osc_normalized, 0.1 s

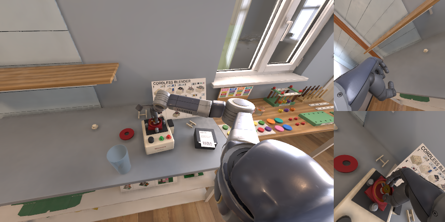R 592 -276 152, -1 0 -100, 97 -24 -1, 31, tips 14 23 125, 24 69 126, 6 69 126, -10 42 59, -22 41 53. L 481 318 334, 34 3 -94, -94 -8 -34, 15, tips 17 -25 106, 17 -68 108, 6 -44 74, -10 -40 66, -21 -39 59. Base. Head -33 39. Camera 105 -47 655, 65 -42 -64, -54 -84 0

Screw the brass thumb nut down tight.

[0.001, -0.003, 0.001, -0.001, -0.001, 0.246, 0.36, 0.000, 0.000, 0.000, 0.000, 0.000, 0.000, 0.000, 0.000, 0.000, 0.000, 0.000, 0.000, -0.006, 0.004, -0.004, 0.000, 0.000, 0.000, 0.000, 0.000, 0.000, 0.68, 0.000, 0.000, 0.000, 0.000, 0.000, 0.000, 0.000, 0.000, 0.000, 0.000, 0.000, 0.000, 0.000, 0.000, 0.000, 0.000, 0.000, 0.000, 0.000, 0.000]
